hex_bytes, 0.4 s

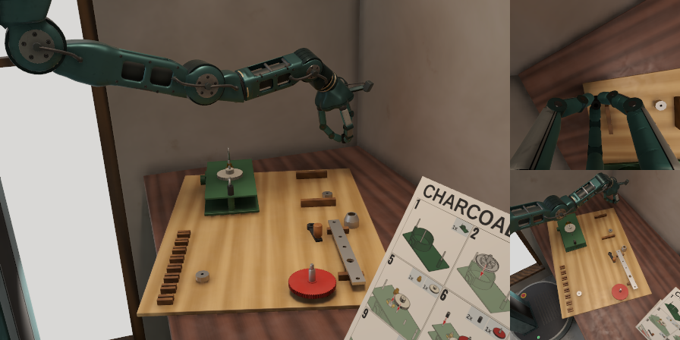R 214 441 1340, 26 96 9, -63 24 -74, 9, tips 0 -11 152, 12 7 153, -12 7 152. Base. Camera 562, -2 37 93, 100 5 0

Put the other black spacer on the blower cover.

77E85F7C98107E87D3FFF80080080080080080080180C80B800800800
